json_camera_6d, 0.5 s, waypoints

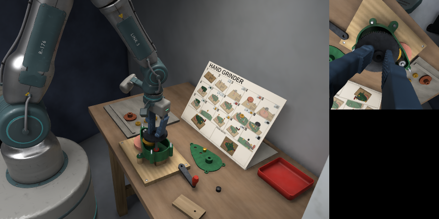R -43 76 1019, -4 80 60, -77 -40 49, 21. Base. Camera 759, 1 -84 -54
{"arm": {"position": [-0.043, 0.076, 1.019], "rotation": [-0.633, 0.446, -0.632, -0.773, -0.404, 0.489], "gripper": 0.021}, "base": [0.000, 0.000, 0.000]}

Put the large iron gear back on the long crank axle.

{"arm": {"position": [-0.037, 0.091, 1.026], "rotation": [-0.635, 0.412, -0.653, -0.761, -0.480, 0.437], "gripper": 0.010}, "base": [0.000, 0.000, 0.000]}
